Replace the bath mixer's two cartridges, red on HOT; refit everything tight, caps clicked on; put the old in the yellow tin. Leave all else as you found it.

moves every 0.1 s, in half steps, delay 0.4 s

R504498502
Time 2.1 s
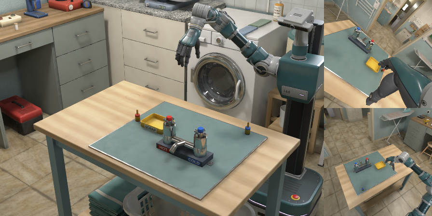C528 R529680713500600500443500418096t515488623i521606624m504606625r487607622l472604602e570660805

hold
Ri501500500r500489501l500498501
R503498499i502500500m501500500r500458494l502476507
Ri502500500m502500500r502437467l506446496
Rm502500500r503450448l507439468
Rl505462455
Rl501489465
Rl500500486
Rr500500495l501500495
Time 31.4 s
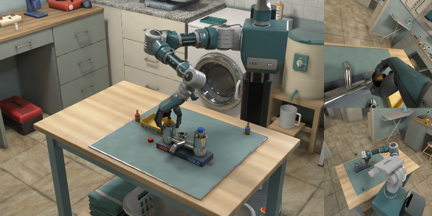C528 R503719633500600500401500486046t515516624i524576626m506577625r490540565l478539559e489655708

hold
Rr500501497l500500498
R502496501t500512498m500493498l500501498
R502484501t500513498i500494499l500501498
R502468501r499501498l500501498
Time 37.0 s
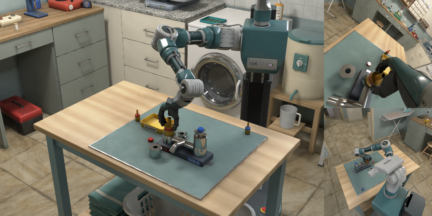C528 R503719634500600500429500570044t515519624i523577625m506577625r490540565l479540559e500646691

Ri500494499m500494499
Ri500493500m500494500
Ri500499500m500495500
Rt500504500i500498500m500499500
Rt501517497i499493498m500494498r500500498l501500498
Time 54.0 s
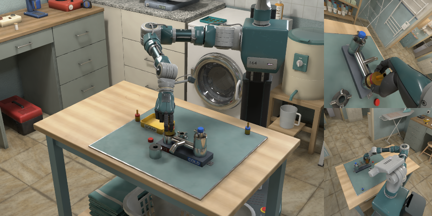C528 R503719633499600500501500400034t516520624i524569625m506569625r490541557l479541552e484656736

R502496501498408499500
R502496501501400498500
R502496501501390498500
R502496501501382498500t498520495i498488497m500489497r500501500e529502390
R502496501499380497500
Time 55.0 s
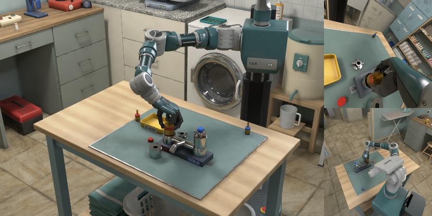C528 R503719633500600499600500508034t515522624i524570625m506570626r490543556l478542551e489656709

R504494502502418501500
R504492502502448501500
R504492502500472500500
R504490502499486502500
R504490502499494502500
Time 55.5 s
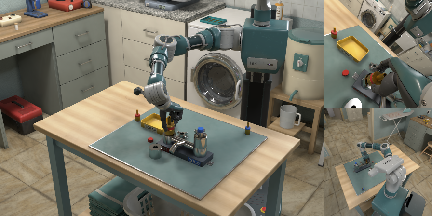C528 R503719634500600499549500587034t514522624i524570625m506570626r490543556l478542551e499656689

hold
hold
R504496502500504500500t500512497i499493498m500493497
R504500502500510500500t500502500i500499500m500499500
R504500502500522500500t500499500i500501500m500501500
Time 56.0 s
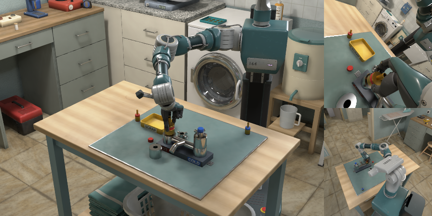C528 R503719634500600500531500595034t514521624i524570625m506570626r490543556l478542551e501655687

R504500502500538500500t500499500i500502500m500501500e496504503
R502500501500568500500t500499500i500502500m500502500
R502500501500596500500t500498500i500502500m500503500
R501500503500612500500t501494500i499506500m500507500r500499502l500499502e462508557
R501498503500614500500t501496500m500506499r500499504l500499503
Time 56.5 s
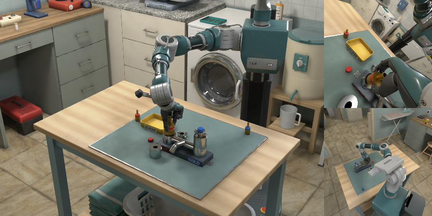C528 R503719634500600500544500590038t514519625i525572626m506572626r490543556l478542551e500655688

R502496501500614500500m500503499r500497505l501498506
R504496500500614500500i500501500r500499506l500499504e458502595
R504498502500614500500l500500503
R504500502500614500500r500500504l500500502e469498605
R502500501498612499500
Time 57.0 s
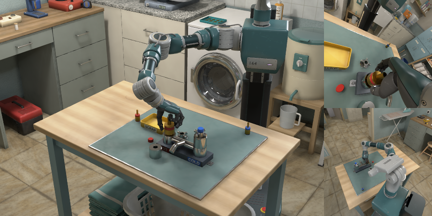C528 R503719633499600500595501530049t514515625i524578626m506579626r490542559l478541553e494656698

R502500501498610499500
R502498501498600499500l500500501e490496573
R504500502500588500500
R504500502500580500500r500500501
R504502502500578500500l501499501
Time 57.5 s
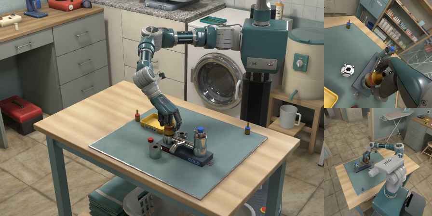C528 R503719633500600501579501438049t515515624i524579626m506579625r490540565l478540558e485656723

R503498504500576500500
R503498504502578501500e499508502
R502498501502582501500
R500500500499586502500
R500498500499592502500
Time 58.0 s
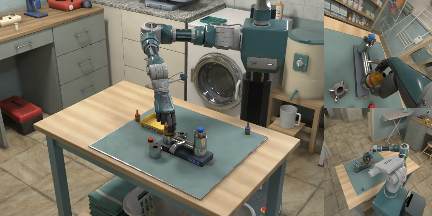C528 R503719633500600500511500401049t515515624i524579626m506579625r490540566l479539559e484655736

R502498501499604502500e508480435
R504498502500612500500
R502498501502616501500
R501498503502616501500
R503500504502616501500e536488395
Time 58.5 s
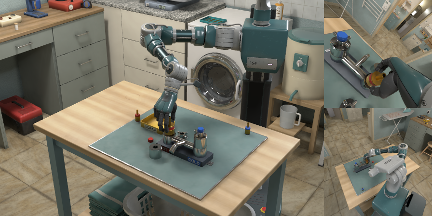C528 R503719633500600500447500415049t515515624i524579626m506579625r490540566l479539559e484656732

R505500504502616501500t500505500i500495500m501495500
R505498504503614499500
R505500504503608499500t500505500i500495500m500495500e539498426
R504498502503598499500t500505500i500494500m500495500
R504498502502570501500t501500500i500494500m500495500
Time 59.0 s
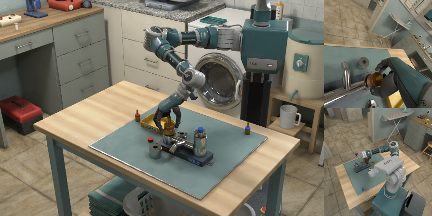C528 R502719633500600499400500497049t515515624i524578626m506578625r490540566l479539559e490652709

R503500504501530498500i500494500m500495500
R503500504500480500500t501504499i499498499m500498499
R502498501498430499500t501512498i499497499m500497499r500500498l500500498
R503498499500396500500t501519496i499495498m500495498r500500497
R502498501500382500500t499518496i499493498m500494498l501500497e463488575
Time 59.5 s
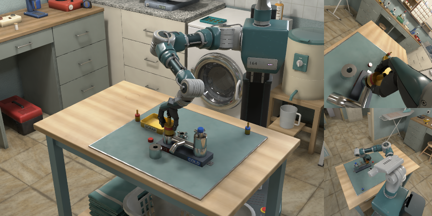C528 R502719633499600500427500568037t514518625i524570626m507571626r490540566l479539559e498652693

R499498502499380502500m499493498r500500497
R499498502498380499500i499492499r500500497l501501497
R500498500498380499500e463514608
R500498500498380499500m500493498r500500497l500500498
R500498500497384501500t498517497l500500498
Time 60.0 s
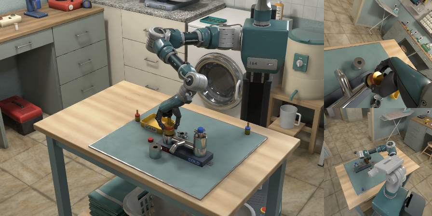C528 R503719633500600500400500504035t516521624i524570625m507571625r491540564l479539557e493650702

R499498502497392501500r499500497l500500498
R499498502498402499500e493514567
R499498502498410499500
R498498499498418499500t497517496r500501498l500501499
R498498499498422499500
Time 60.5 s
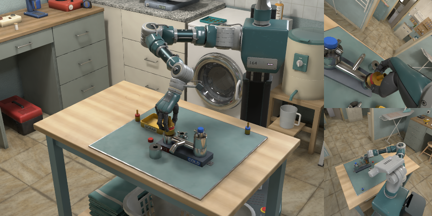C528 R503719633500600500451500413034t516520624i524569626m506570625r491540559l479540553e484655731

R498498499499424497500
R498496499499422497500r500502499l500501499e501496483
R498496499498422499500
R498496499498416499500
R500496500498408499500t496516496r499501500
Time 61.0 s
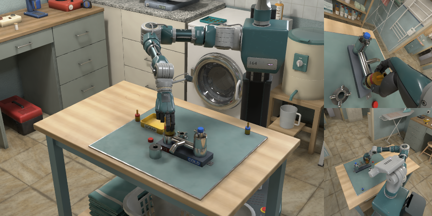C528 R503719633500600500520501402034t516521624i524570626m506570625r490541557l479541552e484656736

R501496498498400499500e511500424
R501496498498390499500
R501494498498384499500e528496387
R501496498498380499500
R501496498500380500500
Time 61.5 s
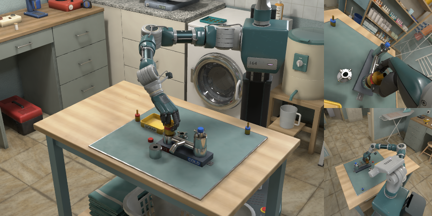C528 R503719634499600500581501442034t515521624i524570626m506571625r490543556l478542551e485656725

R503496499500380500500e551504391
R503496499500380500500
R504496502500380500500e549490423
R504496502500390500500
R504494500501418503500
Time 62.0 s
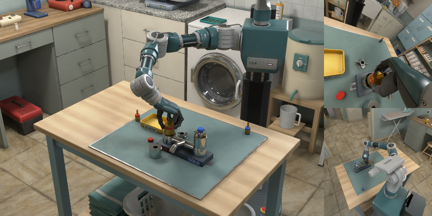C528 R503719634500600499596500528034t514522624i524570626m506572626r489543556l478542551e491656704

R504494500501448503500t501514497i499492498m500490497
R504492500500472500500
R504492502500486500500
Rt502515497
hold
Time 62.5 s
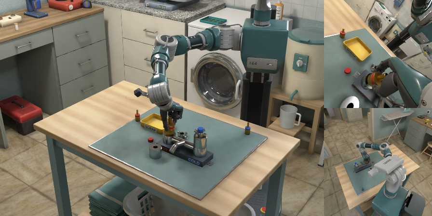C528 R502719634500600500540500592034t511522624i524570626m506572626r489543556l478542551e500655688

R504498502500500500500
hold
R504496502
R504488502t503515497
R504474502
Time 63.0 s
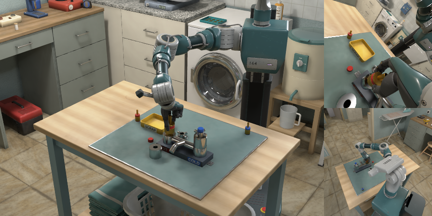C528 R502718634500600500531500595034t512521624i524569626m506572626r489543556l478542551e501654687

R504458502e504476500
R504446502e508462497
R504440502500502500500e512450497
R504440502500506500500e514448498
R504444502500512500500e513456500
R505448503500520500500e511464501
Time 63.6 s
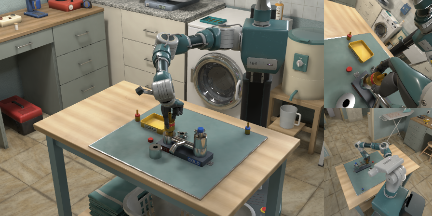C528 R503714633500600500531500595034t513521624i524569626m506571626r489543556l478542551e501652688

R509464504500522500500e505476503
R517482506500522500500t502514497i499493498m500492497
R527504508502524501500
R538520509502530501500
R549536509500536500500
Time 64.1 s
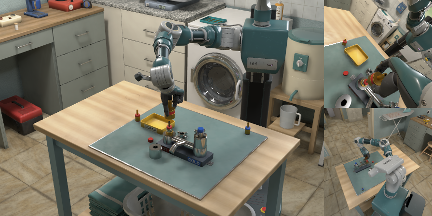C528 R503699634500600500541500591034t513521624i524569626m506571626r489543556l478542551e504638688

R556550513500538500500
R561556515500540500500e474534523
R561558515500540500500
R562556513499540497500e475540526
R560556513498538499500e477540525
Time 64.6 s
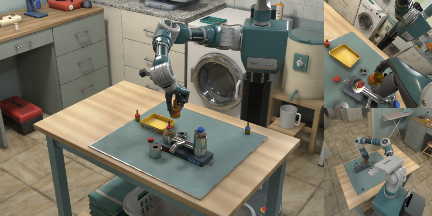C528 R511703635500600500562500578034t514520624i524569625m507571625r489543556l478542551e500641693

R554558512500538500500e481538522
R546556510500538500500e485528517
R534560507500536500500e489526515
R522562506498532499500
R509558504498526499500e488540516
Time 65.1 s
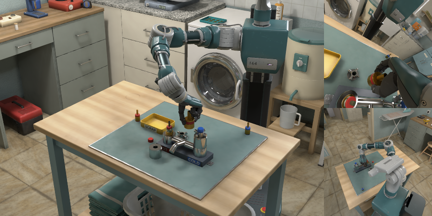C528 R526718638499600500585500553034t514520624i524569625m507571625r489543556l478542551e494649699

R504542502498518499500
R504530502
R504522502t502513498i499495499m499494498
R502514501t501505499i500498499m500497499
R502506501500500500500t500499500i500501500m500501500
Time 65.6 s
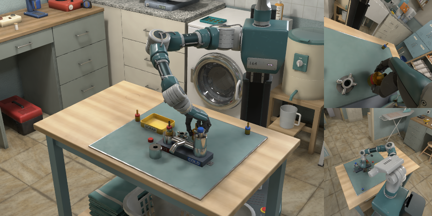C528 R532733639500600500596500528034t514520624i524569625m507571625r489543556l478542551e492657702

R502502501i500501500
Rt499498500i500502500m500502500
Rt500498500i500502500m500502500
Rt500496500i500505500m500505500
Rt500496500i500507500m500505500r500498504l500499501
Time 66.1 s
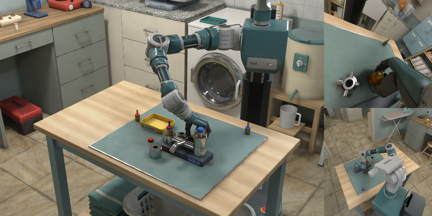C528 R532737639500600500596500526037t514519624i524570625m506572625r489543556l478542551e492658702

R503496504t501498500m500504500r500499504l501498505
R503484504r500498507l500498504
R502466501l501498504
R502444501r500499505l501499505
R504430502500502500500t500504500i500497500m500497500l501500504e497472512
R503428504500508500500t500505500i500495500m500495500e495472515
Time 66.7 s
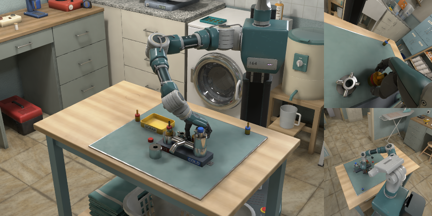C528 R532737639500600500596500526048t514515624i524578625m507578625r490541559l478540552e492658702

R501432503500516500500t500505500m500495500e493472525
R497440501500524500500t500504500i500495500m500496500
R492446498500530500500t500502500i500499500m500499500
R482454496500536500500t500506499i499497499m500497499r500500498l500500499
R469460495500538500500t500499500i499500500m500499500r501500500l500500501
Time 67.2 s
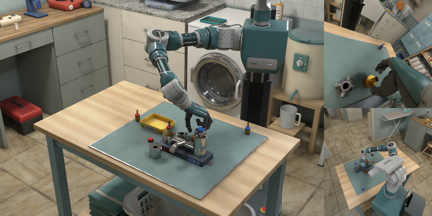C528 R532723639500600500597500523042t515518624i524575625m507575625r490540566l479539559e490652706

R460466492500540500500t500503500i500498500m500498500l500500499
R453470491500540500500t500499501i500500501m500500501r500500501l500500501
R450472490500540500500t500504500i500499500m500499500l501500500
R448472489500540500500t500499500m500501500l500500501e494494528
R448472489502540501500e495490529
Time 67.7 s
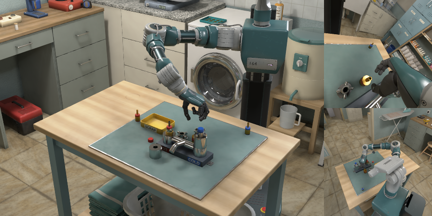C528 R527711638500600500600500495034t515522624i523572625m506571625r490540565l479539559e488650716

R450472490500540500500
R451476491500540500500i500501500
R457482493499538502500
R466490493499534502500
R476500495499530502500
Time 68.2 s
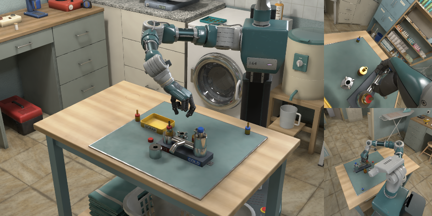C528 R515705636500600500593500464033t515523624i523571625m506571625r490540566l479539560e486648722

R484514497502528501500
R491528500500526500500
R497544501500524500500
R501554503500522500500e498510510
R502562501500514500500e499506502
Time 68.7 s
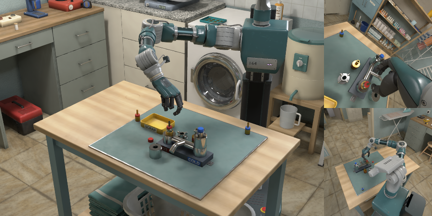C528 R504702633500600500576500435035t515522624i523572625m506572625r490540566l478539560e485649728

R502562501499506502500t500503500i500498500m500497500e499512497
R504554502i500499500m500498500l501500499e499514493
R504536502t501508499i500497500m500497499r500501498l501500498
R504516502t500501500i500501500m500499500r500501500l501500500
Rt500504500i500498500m500497500r500500499l500500499
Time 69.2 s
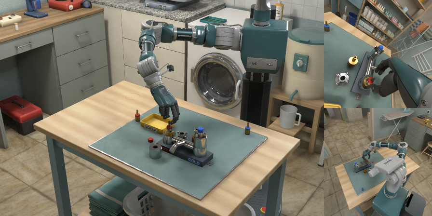C528 R503712633500600500564500423035t515522624i523572625m506572625r490540566l478539560e485651730

Rt499497500i500499500m500500501r500500501l500500501
Rt500501500i500498500m500498500
Rt500503500i500496500m500495500r500500501
hold
Rt500504500i500496500m500495500
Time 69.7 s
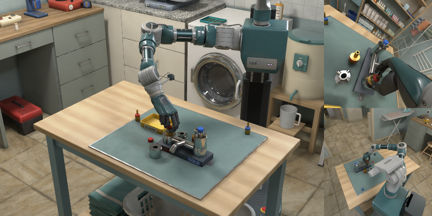C528 R503721633500600500564500423027t515527624i523569625m506568625r490540565l479539559e485653729

Rt500499500i500496500m500495500
Ri500496500m500495500
Rt499500500i501500500m500499500
Rt500506499i500500499m500500499r500500499l500500499
Rt501509498i500499499m500500499r500500497l500500497
Rt501506499i499499500
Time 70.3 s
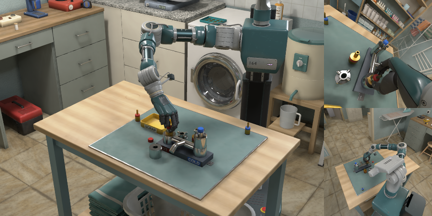C528 R503721633500600500564500423019t515529624i523564625m506562625r490540566l479539560e485653729

Rm500498499r500500497l501500497
Rt501505499i499497500m500497499r500500497l501501498
Rt501506499i500497499l501501498
Ri500496499m500496499r500500497l500501498
R502492501t500507498l500500498
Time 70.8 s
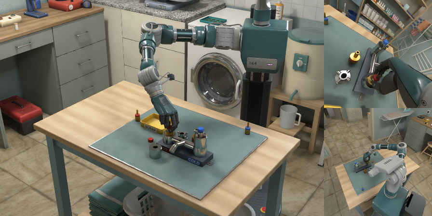C528 R503721633500600500564500423017t515530624i524564625m507561625r490540563l479539557e485653729

R504480502t500508498r500501498l500501498
R504460502500506500500r500501498
R504444502500514500500l500501499
R501442507500520500500
R498454514500520500500t501508498i499496499m499496498r499501499l500500499
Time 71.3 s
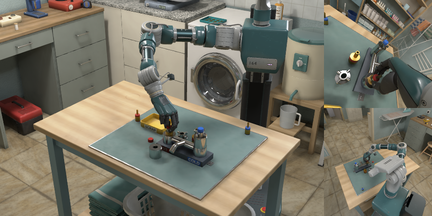C528 R503720633500600500564500423017t515530624i524563625m507560625r490540560l479540554e485653729

R492474527500524500500t501509498i499495499m499495498
R487488538500528500500t501510497r500501499
R481502555500532500500i499495498r500501499l500501499
R475510568502534501500t501510497
R471518577502536501500r500501499
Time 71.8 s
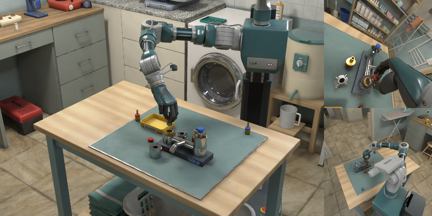C528 R503709634500600500555500416016t515531624i524563625m507560625r490541558l478541552e484652734

R470520579500538500500
R471520581500538500500
R471520581502538501500
R471520581502538501500
R472522580502538501500
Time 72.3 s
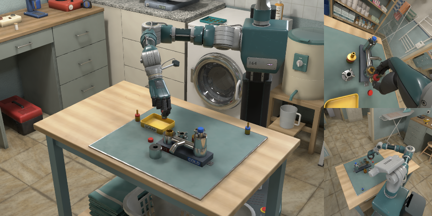C528 R497710648500600500530500405015t515531624i523563625m506560625r490543556l478542551e485660752

R474522574500536500500e540548570
R478522562500534500500
R484528548500530500500
R488534534502526501500
R493548519502524501500
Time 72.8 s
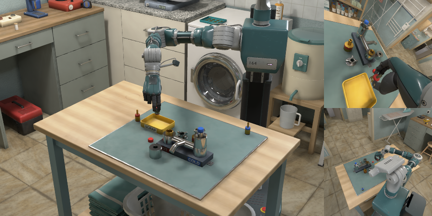C528 R488716669500600500494500400015t515531624i523563625m506560625r490543556l478542551e494675777

R498558508502522501500e507506510
R501560503500516500500e504506502
R502552501500508500500e502506501
R502538501
R503528499
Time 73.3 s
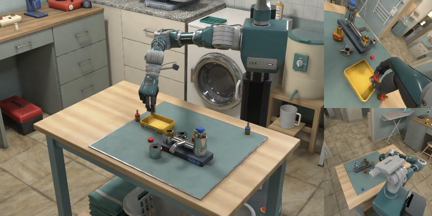C528 R485723679500600500472500404015t515531624i523563625m506560625r490543556l478542551e499678784

R503516499
hold
hold
Rt500507498i500496499m500497499
R502500501t500502500i500499500m500499500
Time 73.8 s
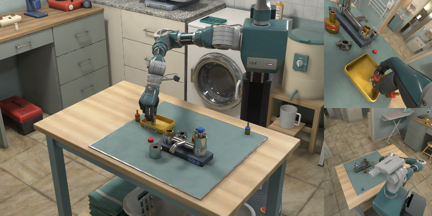C528 R485736679500600500465500406015t515531624i523563625m506560625r490543556l478542551e499679784

Rt500499500i500501500m500501500
R502496501t500499500i500502500m500502500
R502486501t500498500i500502500m500502500
R503470499t500501500i500499500m500499500
R504448500t500497500i500503500m500503500
R504432500t500494500i500507500m500509500r500498503l501498502e502504501
R498430504500496500500i500506500m500510500r500497504l500499503
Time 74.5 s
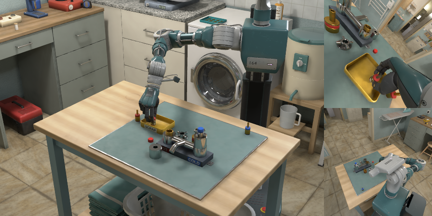C528 R485736679500600500465500406019t515529624i524564625m506561625r490543556l478542551e499679784

R490438507500492500500r500498506l501498506
R468456522500486500500r500500504l500499504
R444470536500484500500r500500503e514512518
R428484546500482500500r500500502l500500502e516514518
R429494544500482500500r500500502e512514512
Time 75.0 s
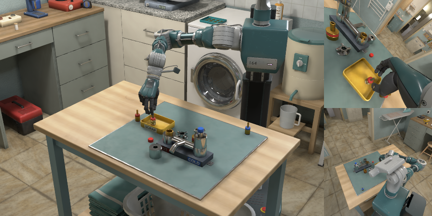C528 R485723679500600500466500406031t515524624i524570625m506569625r490541559l478541553e500679784

R447514533500484500500r500500502
R469530519499488502500r500500502l500500501
R489538508499492502500i500501500
R498534504
R502520501500498500500l501499501
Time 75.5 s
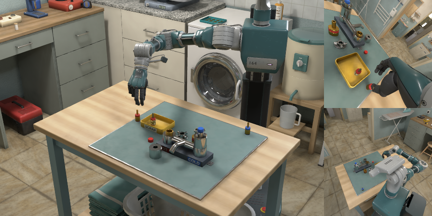C528 R469717688500600500480500402034t515523624i524571625m506571625r490541564l478540558e502681788

R503508499
hold
hold
hold
hold
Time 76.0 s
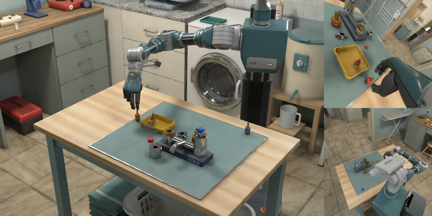C528 R467724690500600500485500401034t515523624i524572625m506571625r490540566l479539559e503682788

hold
hold
hold
R501500498
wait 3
R503510499
R504526497
R504546497e499504497
